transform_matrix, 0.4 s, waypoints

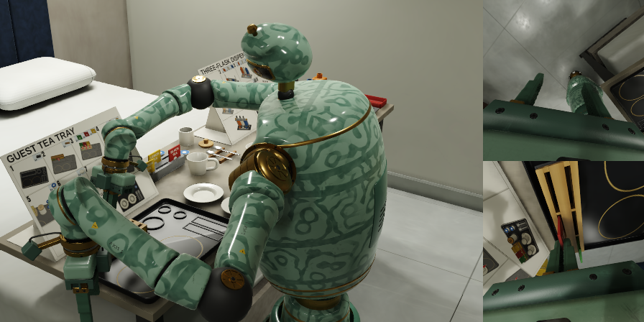R 543 112 102, 8 30 -95, -97 24 -1, 4. L 329 532 198, 0 0 -100, 38 -93 0, 70. Base. Camera -199 1261 903, 28 -85 -44, -95 -31 0
right matrix: -0.225 -0.971 0.083 0.543 -0.923 0.240 0.302 0.112 -0.313 -0.009 -0.950 0.102; gripper: 0.004
left matrix: 0.926 0.378 0.000 0.329 0.378 -0.926 -0.004 0.532 -0.001 0.004 -1.000 0.198; gripper: 0.070
base: 0.000 0.000 0.000

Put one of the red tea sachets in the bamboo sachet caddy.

right matrix: -0.222 -0.972 0.081 0.542 -0.925 0.236 0.299 0.111 -0.310 -0.008 -0.951 0.094; gripper: 0.000
left matrix: 0.926 0.378 0.001 0.329 0.378 -0.926 -0.003 0.532 0.000 0.003 -1.000 0.198
